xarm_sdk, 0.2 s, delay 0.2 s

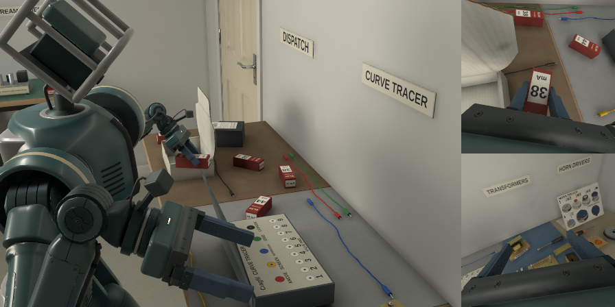R 407 -445 405, 93 0 -36, 0 -100 1, 110. L 219 590 107, 64 -8 -77, -12 -99 0, 37. Base. Camera 431 -998 785, -6 92 -38, 100 5 -3
right.set_servo_cartesian([407.4, -445.3, 404.7, 179.1, -69.1, 1.0])
right.set_gripper_position(850)
left.set_servo_cartesian([218.6, 589.6, 107.2, 179.7, -40.0, -6.5])
left.set_gripper_position(289)
base.move(0.0, 0.0, 0.0)

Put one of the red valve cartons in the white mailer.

right.set_servo_cartesian([407.4, -445.4, 404.8, 179.2, -69.1, 1.0])
left.set_servo_cartesian([187.8, 643.4, 139.2, 179.7, -40.0, 4.1])
left.set_gripper_position(275)
